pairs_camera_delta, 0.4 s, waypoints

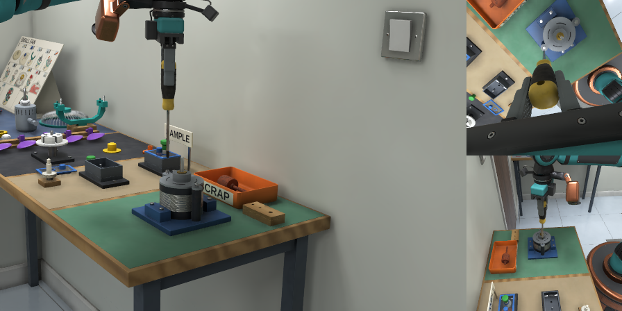R -133 -157 1211, -4 97 25, 23 26 -94, 31. Camera 442, 4 -97 -25

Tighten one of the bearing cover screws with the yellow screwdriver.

position x=-1 y=+29 z=+8 rotation rx=-0.5 ry=+10.7 rz=+2.8 grip=-9
